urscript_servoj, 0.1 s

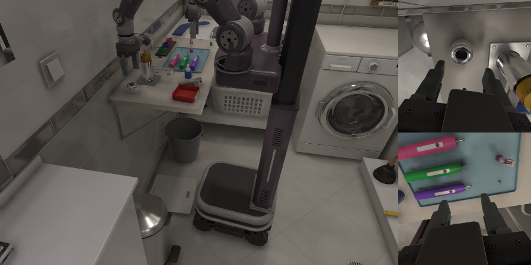R joints 20 5 34 109 0 31 -25, 356 -295 1006, 0 0 -100, 10 -99 0, 54. L joints -9 38 18 82 -1 41 2, 514 117 966, 1 1 -100, -13 -99 -1, 66. Torso joints 762. Base. Camera -89 1100 1491, 23 -76 -62, -96 -29 1
servoj([0.3428, 0.0929, 0.5983, 1.9091, -0.0021, 0.5364, -0.4428]) # right
rq_move(109) # right
servoj([-0.1595, 0.6716, 0.3098, 1.4320, -0.0115, 0.7201, 0.0401]) # left
rq_move(77) # left
set_torso([0.762])
set_base([0.000, 0.000, 0.0000])

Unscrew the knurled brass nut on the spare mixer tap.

servoj([-0.1853, 0.6071, 0.2655, 1.4335, -0.0072, 0.8346, -0.3042]) # left
rq_move(80) # left
